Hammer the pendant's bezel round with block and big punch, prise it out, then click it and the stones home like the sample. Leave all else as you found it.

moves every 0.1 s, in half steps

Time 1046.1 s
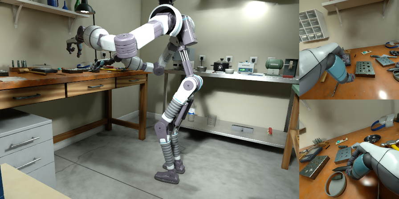C512 R374540739453562437420500560002t519541652i525573655m509554580e527535794 L358504655482585550591534475031t522477653i522406655m509446592e471491541

Rm500502498
hold
hold
Rt506526490i504474489
Rt501504499i501495499
R500502500t500499500i499500500
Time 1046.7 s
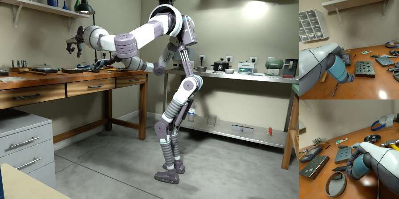C512 R374540739453562437420500560004t520540652i527574655m509556579e527535794 L358504655482585550591534475031t522477653i522406655m509446592e471491541

Ri499501500
Ri499500500
Rt500500499i500500499
Rt500497500i499503499
Rt500496500i499503499
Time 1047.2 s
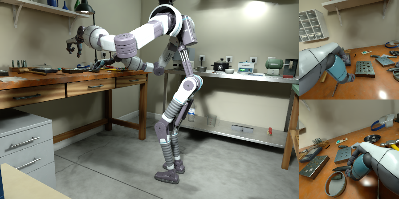C512 R374540739453562437420500560008t520538652i525577655m509556579e527536794 L358504655482585550591534475031t522477653i522406655m509446592e471491541

hold
Rt499497500i500501500
hold
R500502500497500499500
R500502500493500499500
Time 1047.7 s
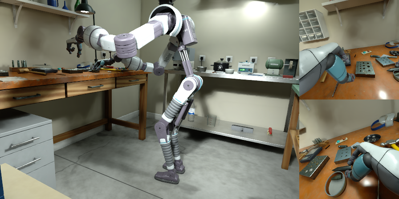C512 R374540739453561436420502560012t520535652i524579654m509556579e527536794 L358504655482585550591534475031t522477653i522406655m509446592e471491541

R500504500491500500500
R500504500488500500500t499499500
R500504500488500500500
R499502498491502500500t498500500
hold
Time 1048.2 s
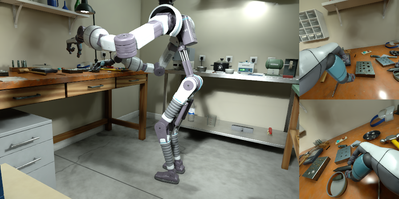C512 R374541738453555431420507560012t519535652i524579654m509556579e528537793 L358504655482585550591534475031t522477653i522406655m509446592e471491541

Rt499502499
hold
Rt500503499
R500502500
Rt500502499
R500504500t500502499
R500506500
Rt502497503i499500501m500498514
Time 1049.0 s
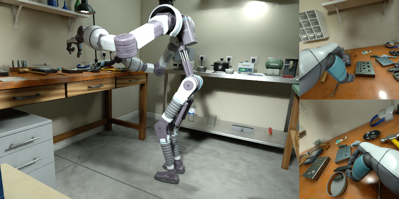C512 R374541738453555431420507560009t520538650i524579654m509556579e529537792 L358504655482585550591534475031t522477653i522406655m509446592e471491541

R500504500t501498503i499498501
Ri499497500
Rt501503501i500494500
R500504500499498498500t500505500i500494500
Ri500499500
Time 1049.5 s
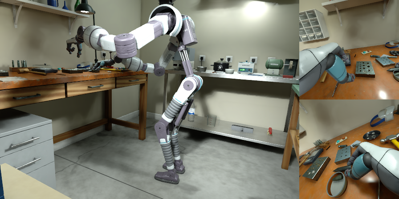C512 R374541739453555431420507560007t521537654i524576656m509554593e529537793 L358504655482585550591534475031t522477653i522406655m509446592e471491541

Rt501510497i501489496m500500499
Rt503523493i504477491m500500496
Rt504533487i506466485
Rt504533487i506467485m500500496
Rt504534487i506467485m500500496
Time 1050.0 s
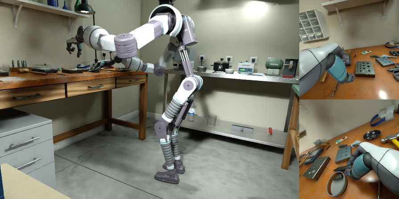C512 R374541738454555431420508560004t521540653i524574655m509554588e529537793 L358504655482585550591534475031t522477653i522406655m509446592e471491541

R500504500m500500496
Rt504534486m500500496
hold
Rm500500496
hold
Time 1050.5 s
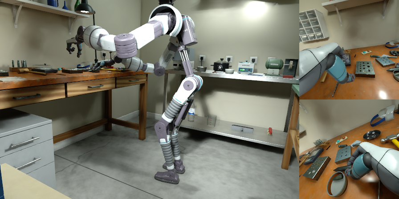C512 R374541738453555431420507560004t521540653i524574655m509554582e529537793 L358504655482585550591534475031t522477653i522406655m509446592e471491541

hold
Rm500501498
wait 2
R500502500504500498500
R499500498507500496500
R498494496511500494500
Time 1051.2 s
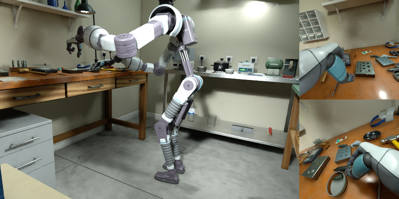C512 R374541738454558432420507560005t521540653i524574655m509555579e528536793 L358504655482585550591534475031t522477653i522406655m509446592e471491541

R498488496516500491500
R497482495519500489500t504531488i506469486m500501499
R496480493523500487500t503525491i505474490
R495480491525500487500t503529489i505471488
R495478491525500487500t504532488i505468486
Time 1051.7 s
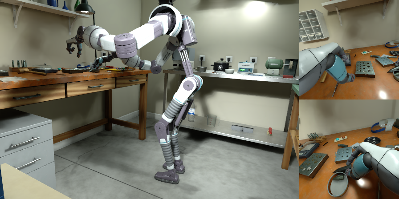C512 R374537737461574446421503561004t518541652i529573655m509556578e519531794 L358504655482585550591534475031t522477653i522406655m509446592e471491541

R494478489525500487500t506533486i502467484
R493476488527500487500t510533487
R492476486528498485500t512533487e443458500
R491476484530498484500i505468485e438452495
R490476482530500484500e436454487
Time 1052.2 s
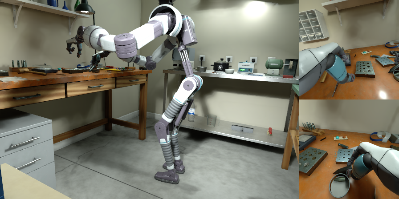C512 R372532735472590467421498561004t516540653i525573655m509556578e505522793 L358503655482585550591534475031t522477653i522406655m509446592e471491541

R491476480530500484500t512534486e436454483
R490476482531498485500
R489472481531496485500
R489470481529492486500
R488466482528486489500t511535486i506469486
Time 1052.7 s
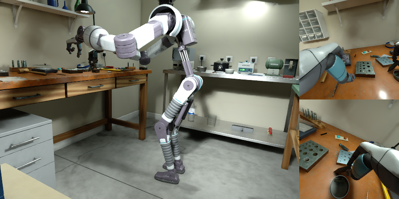C512 R370525731485599493418492556005t518539653i524573654m509556578e489509788 L358504655482585550591534475031t522477653i522406655m509446592e471491541

R486464483527480492500
R487462484526476493500
R488460482526474493500
R486458483524472494500e468446499
R485460481524472494500e470446500
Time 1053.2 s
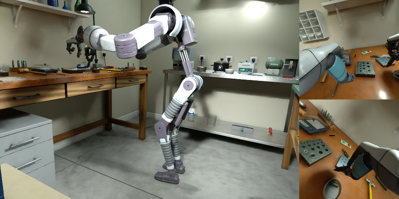C512 R366515727491598515406486532006t522539653i524573654m509556578e479496786 L358504655482585550591534475031t522477653i522406655m509446592e471491541

R485462481522472495500e474452498
R486468474520472496500e478460494
R484472467520470498500e481466494
R483478461516468500500e484472493
R483484457513466502500e488480495
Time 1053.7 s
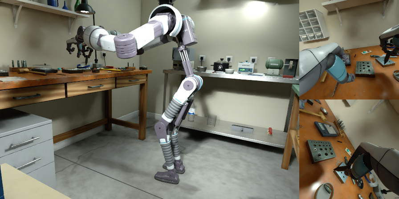C512 R362507719486594531401485502006t523539653i524573654m509556578e473485784 L358504655482585550591534475031t522477653i522406655m509446592e471491541

R481484453512464505500e490480494
R482490451512464505500
R482488451512466505500
R484490450513466502500
R482492451511466503500
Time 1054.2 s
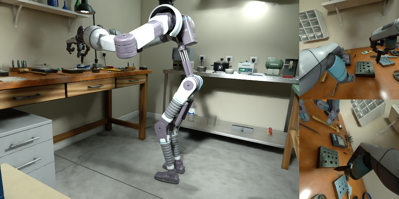C512 R356504706472589536407484467006t523539653i524573654m509556578e470480781 L358504655482585550591534475031t522477653i522406655m509446592e471491541

R480494452510466506500
R482504451510466506500e490488490
R479510450510468506500e490488485
R479514454507474505500t504536485e490496482
R484514459505480504500e493502483
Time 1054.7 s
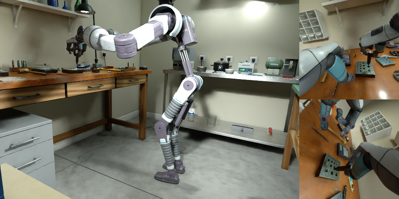C512 R350506693458584534420484442006t523539653i524573654m509556578e467477777 L358504655482585550591534475031t522477653i522406655m509446592e471491541

R488514470502486504500e495504487
R492508482502490504500
R496504493501494502500
hold
hold
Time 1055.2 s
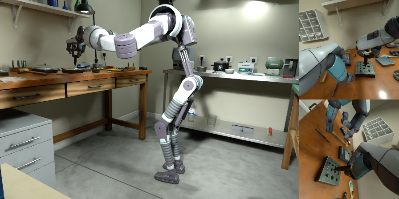C512 R348508689455583533425484436006t523539653i524573655m509556578e466477775 L358504655482585550591534475031t522477653i522406655m509446592e471491541

hold
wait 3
R505502504501500497500
R509506509503500494500
R513512511506500490500
R512516509506500490500
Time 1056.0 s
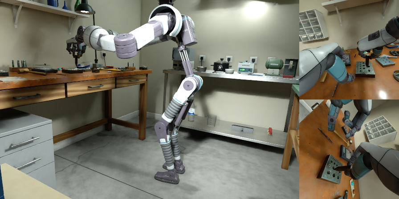C512 R350510691458584535424489436006t523539653i524573655m509556578e466477775 L358504655482585550591534475031t522477653i522406655m509446592e471491541

R506514506503500494500
R502510504t503536485
hold
hold
R502498499
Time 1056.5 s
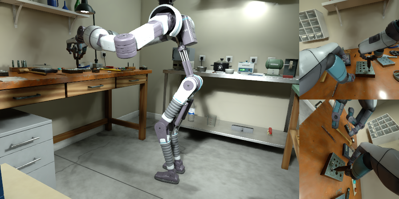C512 R351512692461585536424492436006t522539653i524573655m509556578e466477775 L358504655482585550591534475031t522477653i522406655m509446592e471491541

hold
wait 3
R500500500
R500502500
R500504500
R500508500
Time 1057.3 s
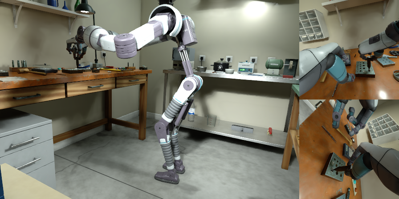C512 R351513692461585536424492436006t522539653i524573655m509556578e466477775 L358504655482585550591534475031t522477653i522406655m509446592e471491541

R500510500
R502510499
R502508499
R500508500
R500510500
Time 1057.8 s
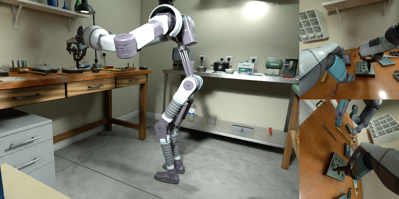C512 R351516692461585536424492436006t522539653i524573655m509556578e467479775 L358504655482585550591534475031t522477653i522406655m509446592e471491541

R502510499
R502510499
R500510500
R500510500
R500508500
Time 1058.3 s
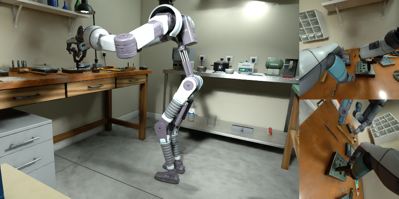C512 R351519692461585536424492436006t522539653i524573655m509556578e467481775 L358504655482585550591534475031t522477653i522406655m509446592e471491541

R500506500
R500506500
R500506500
R500506500
R502506499e500498500
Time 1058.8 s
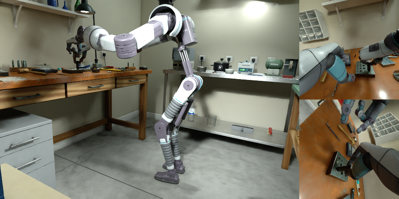C512 R351521692461585536424492436006t522539653i524573655m509556578e467482774 L358504655482585550591534475031t522477653i522406655m509446592e471491541

R502508499e501498502
R500510500
R500498500 L500500500
hold
R498500501
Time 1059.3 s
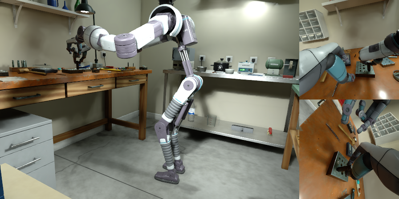C512 R351521691461585536424492436005t521539653i524573655m509556578e467481774 L358504655482585550591534475031t522477653i522406655m509446592e471491541

hold
hold
hold
Rt503531489i505473489
Rt501513496i502488496
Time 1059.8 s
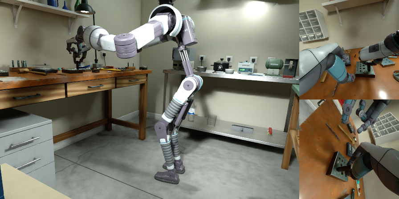C512 R351521691461585536424492436005t521539653i524573655m509556578e467481774 L358503655482585550591534475031t522477653i522406655m509446592e471491541

Rt500499500i500500499
R499500503i500501500
hold
Rt500500499i500501500
Rt500498500i500501500
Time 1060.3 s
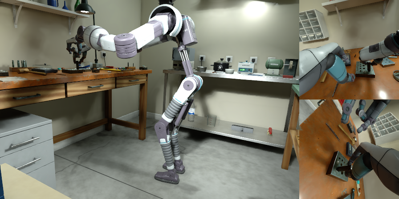C512 R351521692461585536424492436010t521536653i524576655m509556578e467481775 L358503655482585550591534475031t522477653i522406655m509446592e471491541

Rt500495500i499506500m500500502
Rt501492500i499510500m500500505
Rt501494500m500499507
Rt500497500m500498509
Rm500499509
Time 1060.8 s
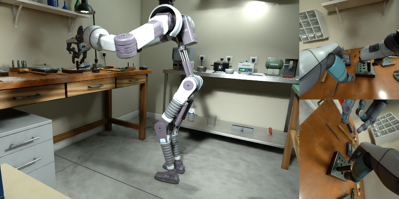C512 R351521692461585536424492436021t521529653i523586655m509554588e467481774 L358503655482585550591534475031t522477653i522406655m509446592e471491541

Rt500501500m500499505
Rt500501500m500500503
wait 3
Rm500500501
hold
R501500497
R503496496
R510488492
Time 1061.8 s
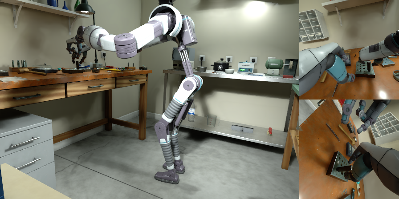C512 R351521691461585536424492436020t521530653i523586655m509554593e467481774 L358504655482585550591534475031t522477653i522406655m509446592e471491541

R517480486t500499500i499501500
R524472478t500495500i499504500
R530464472i499505500
R529466473
R522474479i500501500
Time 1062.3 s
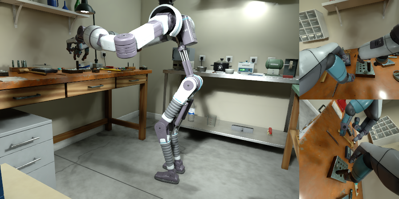C512 R358513686460585536424491436027t521525653i522591655m509554593e467479774 L358503655482585550591534475031t522477653i522406655m509446592e471491541

R512486489
hold
R500500500
hold
hold
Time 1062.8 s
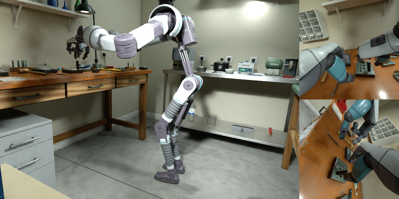C512 R359511684461585536424492436027t521525653i522591655m509554593e466479774 L358504655482585550591534475031t522477653i522406655m509446592e471491541

Lt511494501i500496500m500500504
Lt545472494i500468496m498492531
Lt563447476i508436481m496446561
Lt550427455i514432470m494382537
Lt507423445m499380498
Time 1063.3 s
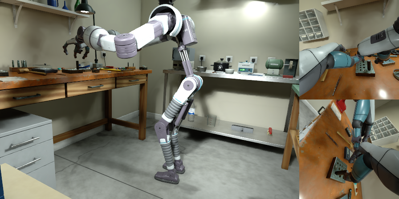C512 R358510685461585535423491437027t521525653i522591655m509554593e466479774 L358506655482585549591534474062t590429633i532336633m502357654e471491541

Lt490437452i508482485m504426472
Lt482451463i504491491m503481486
Lt482463472i502502500m502502501
Lt486473481i499528515m501521513
Lt491481486i497557515m501548516
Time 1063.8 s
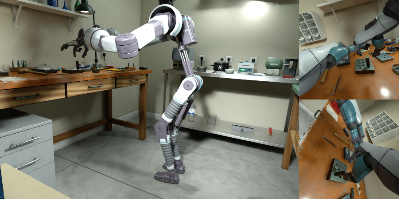C512 R358507685467590530420490440028t521525653i522592655m509554593e466478774 L360508655480586547588537470045t596404613i536346635m507331641e473491540

Lt488482489i497560503m500562506
Lt489479486i498541491m500553492
Lt490479487
Lt494476482
Ri500499499 Lt492474481
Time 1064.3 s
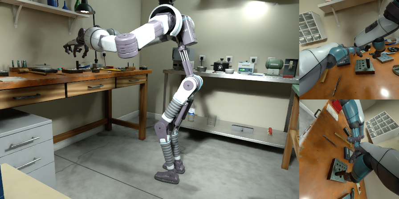C512 R358508685467589530420491440028t521525653i522591655m509554593e466478773 L359507655480586547588537470000t593408618i533399630m507395638e472491540

Ri500499500 Lt490472477
Rt500497501i500504501m499500503 Lt482468473
Rt500487502i501513502m499500519 Lt483471476
Rt500474501i504525501m498522545 Lt481472476
Rt500468498i508526499m499561554 Lt479472476
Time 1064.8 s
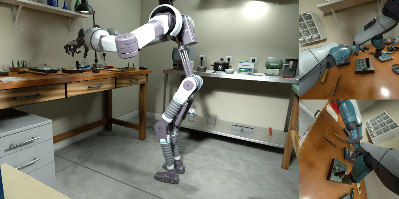C512 R358507685467590530420490441064t521505655i523615656m507565630e466478773 L360508655480586547588537469000t594402612i533399629m507395638e473491540

Rt500475497i508518498m501571537 Lt478472475
Ri505510498m502545512 Lt476471474
Ri504506499m502522501 Lt475471474
Ri505503500m501509500 Lt472471474
Ri506500500 Lt471470474
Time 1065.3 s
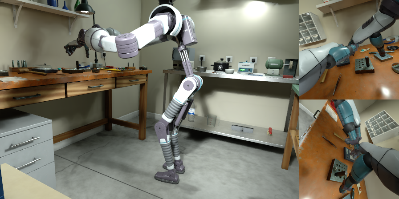C512 R357507685468590529420491441119t521486652i529634652m509630655e465478773 L360509655480586546587537468000t593397608i533399629m507395638e473491540

Ri507497501 Lt469470474
Rt500506502i508497502m500499500 Lt467470474
R520528496t500509501i504496501m500496499 Lt465471475
R525518500521482514500t500512501i502492501m500492500 Lt467471475
R529504511520480512500t500511500i501489501m500490500e512488539 Lt468472475
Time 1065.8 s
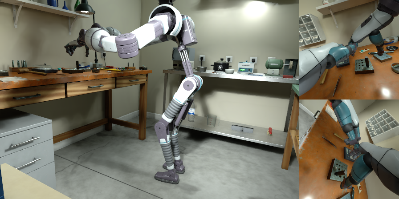C512 R358505686470591529419493441107t521498653i532625654m509624654e465477773 L361508656479586546586539467000t594394604i533399629m507395638e473491540

R532494526516478509500t500510500i502488501m500490500e518484554 Lt468472475
R534494550514474508500t500510500i502488501m500490500e530490570 Lt466472477
R531498574508474507500t500511500i502488501m500489500e542498589 Lt461472480
R525508596503474505500t500511500i502487501m500489500e552506599 L480474493514482476500t460472483
R511508608499478503500t500511500i501489500m500489500e554506591 L499490510508484477500t498501505
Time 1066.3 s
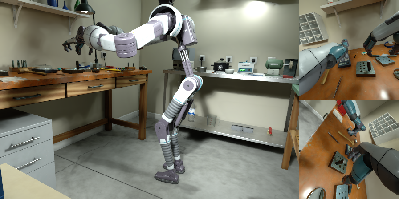C512 R365502703471592527427497431072t521514653i533607655m509607654e471473788 L358503656481585549590535474000t564367581i533399629m507395638e471490541

R504510612495482496500t500510500i500490500m500489500 L508486523501484481500t515511514
R503512610495484491500t500508500i500490500m500489500 L513482532498484480500t515512513
R505514609494488489500t500501500i500490500m500494500 L518476540497480479500t511509508
R504514607494490489500t500501500i500495500m500495500 L520470548494476476500t506505504
R505514609493490488500t500502500i500496500m500496500 L521466555491476475500
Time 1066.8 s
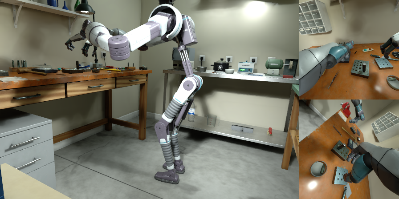C512 R366506731476595518436498423051t521522653i533593655m509594654e484474805 L363497666489589544598517491000t583381598i533399629m507395638e461494550

R503514610493490488500t500500499m500499500e534496541 L522464556491476475500
R504514607493490488500t501510498i500493499m500495499 L524466555492476473500
R506512606493490488500t500502500i500499500m500499500 L523466554492476473500
R506512606493490488500t500508499i500496499m500495499 L523466554490476474500
R503512605493490488500t500497501i500503500m500501500 L523468554490476474500
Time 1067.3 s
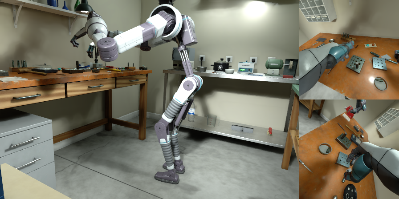C512 R368509761485598510444500417039t522529652i533588654m509589654e491475814 L369488680502593537599492515000t584382598i533399629m507395638e440496572

R504514607493490488500 L524466555491476475500e429472587
R503514605493490488500 L522466556491478475500e432444572
R505514605493490488500t500498500i500501500 L522466552490478474500e435432565
R505514600493492488500 L521468550492476473500e441428560
R503524589496492489500 L519472547494478476500e451416540
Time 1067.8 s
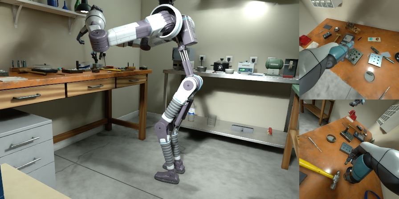C512 R370514789496600501452499412046t522525653i533591654m509591654e491473815 L376480694516593533588471539000t584382598i533399629m507395638e422483592

R502530574497494490500 L515474540494482481500e461406521
R501538552499496494500 L512480526497488486500e474422512
R501542531500496496500 L509488516497492490500e485450506
R501534513 L504494507499496494500e493474504
R500524504 L501498502
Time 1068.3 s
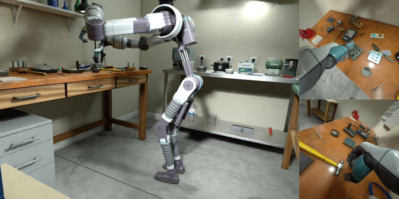C512 R370523799500600499456499410046t522525653i533591654m509591654e487472810 L379476700523592532580464547000t584382598i533399629m507395638e416466596

R500514500 L500500500
hold
R500500500
R500500500
hold
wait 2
